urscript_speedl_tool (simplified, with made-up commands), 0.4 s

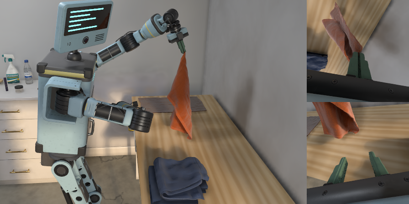R -32 774 1544, 76 53 38, 45 -2 -89, 52. L 177 397 1736, 38 92 5, 87 -37 33, 3. Base. Camera 1772, 1 38 92, 100 -1 0

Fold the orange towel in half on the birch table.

right: speedl(in_tool([0.003, 0.000, 0.001, -0.07, -0.40, 0.06]), a=5)
right: rq_move(135)
left: speedl(in_tool([-0.036, 0.018, 0.071, -0.21, -0.06, -0.01]), a=5)
left: rq_move(249)
set_base([0.000, 0.000, 0.000])
